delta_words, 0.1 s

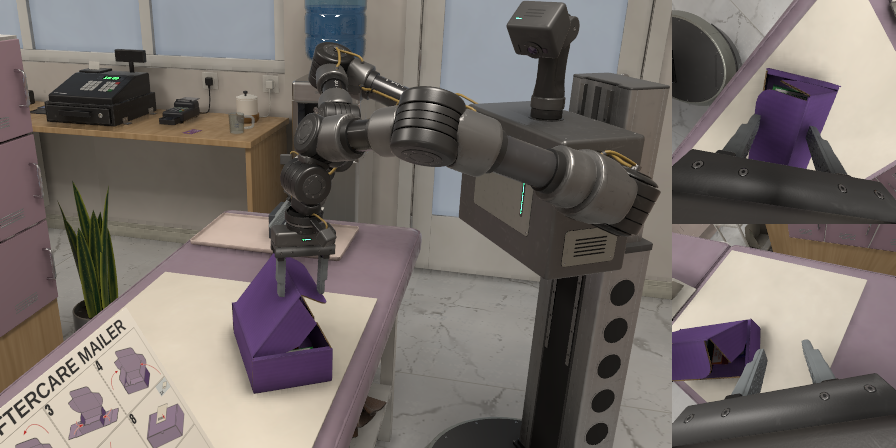R -122 547 1402, -60 75 -30, -41 4 91, 49. L -60 559 1130, -5 100 -1, -96 -5 -29, 65. Base. Camera 736, 0 36 93, 100 -1 0

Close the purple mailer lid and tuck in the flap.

R left 6 up 4 away 51 tipnear 4 cw 7 tipright 4 L right 2 down 21 tipnear 1 tipleft 3 close 1 B500500500
